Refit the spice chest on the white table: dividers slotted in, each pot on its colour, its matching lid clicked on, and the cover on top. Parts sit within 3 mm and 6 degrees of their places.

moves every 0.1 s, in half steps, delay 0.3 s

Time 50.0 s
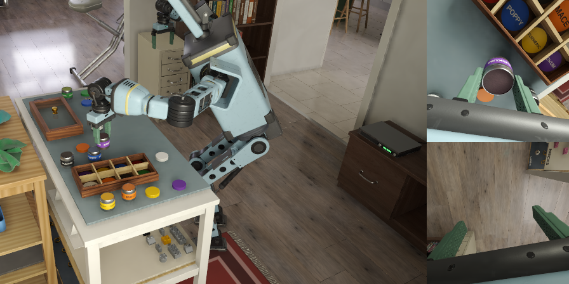C533 R456727841500600500429500430110e514698884 L417744613501600500454501411049e492692598

L475504422498492502500
L481510441498494502500
L488516465
L493516484500498500500
L497510495
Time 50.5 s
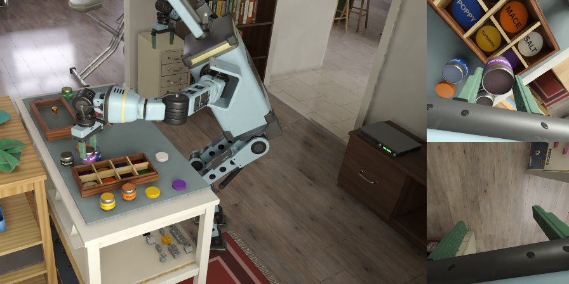C533 R456727841500600500429500430110e514698884 L411745590501600500462500408049e487692600

hold
hold
L496510501498500500500
L491522502
L493534503
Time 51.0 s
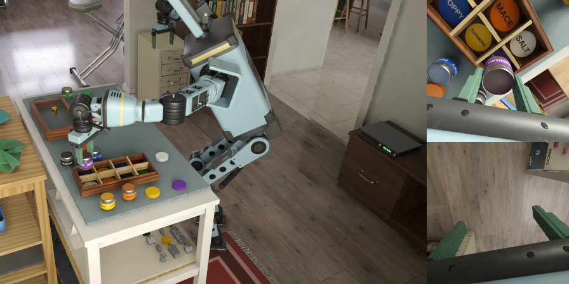C533 R456727841500600500429500430110e514698884 L410747588501600500462500407049e485693601

L496540501
R500500500 L500534500e498504500
L500526500
L500516500
L500512500500500500513
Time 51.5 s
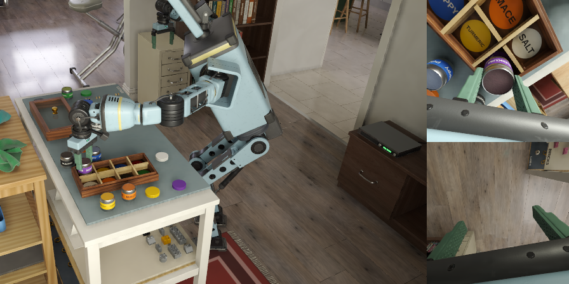C533 R456727841500600500429500430110e514698884 L409756588501600499462500407049e484695602

L500506500
hold
hold
hold
hold
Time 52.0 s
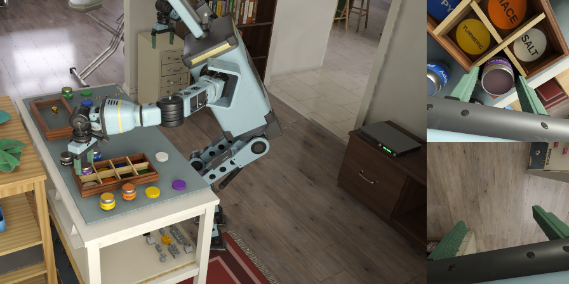C533 R456727841500600500429500430110e514698884 L409759588501600499462500407062e484696602

L500488500
L500472500
L500452500
L502442500
L502448500
L502466500
L500484500
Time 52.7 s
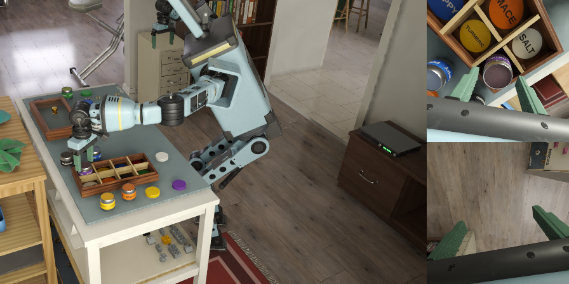C533 R456727841500600500429500430110e514698884 L408751588501600499462499407062e484693601

hold
hold
hold
B501502505
B504507520
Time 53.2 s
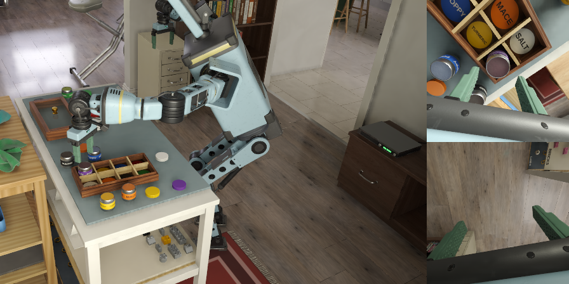C533 R456727841500600500429500430110e514698884 L409745588501600499462500407062e484692602

B507512537
B509516549
B510517549
B508514539
B504507521
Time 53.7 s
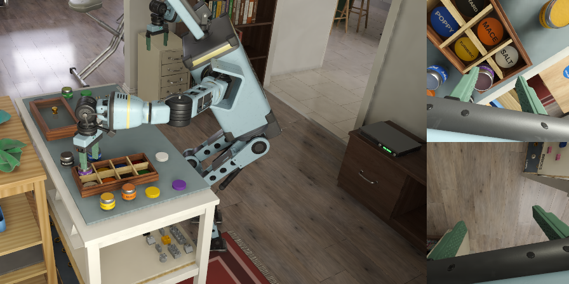C533 R444727828500600500436500423110e498698876 L421745572501600499472499404062e495692592

hold
hold
hold
hold
hold
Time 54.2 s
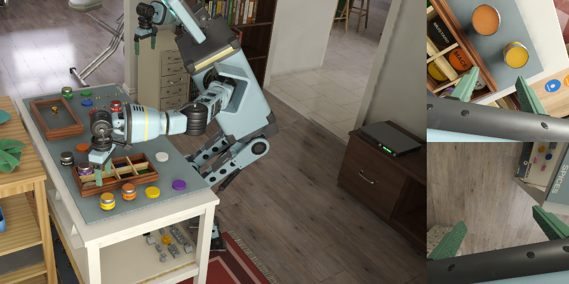C533 R436727817500600500442500419110e486698868 L432745560501600499479500402062e504692585

hold
hold
L494502515500500500523
L487504534
L477504560
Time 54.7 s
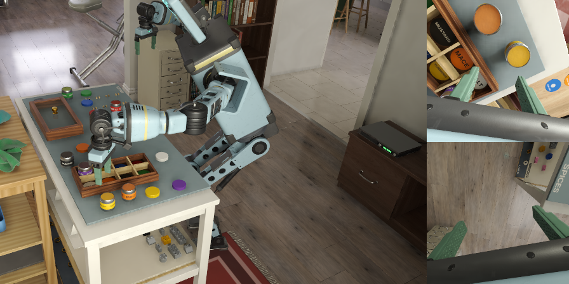C533 R436727817500600500442500419110e486698869 L432745560501600499479499402062e504692585

L469504580
L465506592
L464508593e472496513
L464508595e466492515
L464508593e464494516
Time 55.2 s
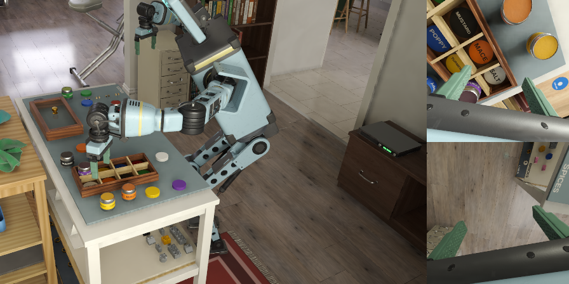C533 R436727817500600500442500419110e486698869 L425746576501600499479499402085e501692586

L464508593e458494520
L464506593
L466506588501500498500
L470508578
L475508565
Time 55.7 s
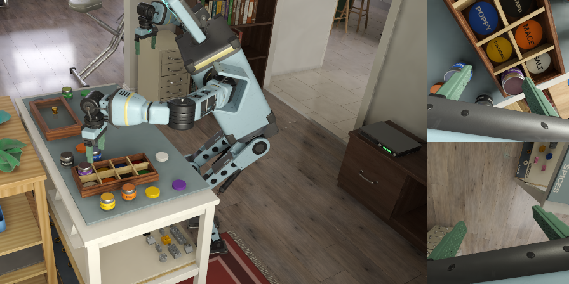C533 R436727817500600500442500419110e486698868 L415748602501600499479499402085e491691591

L481508550
L488508532
L494508517
L497506507
hold
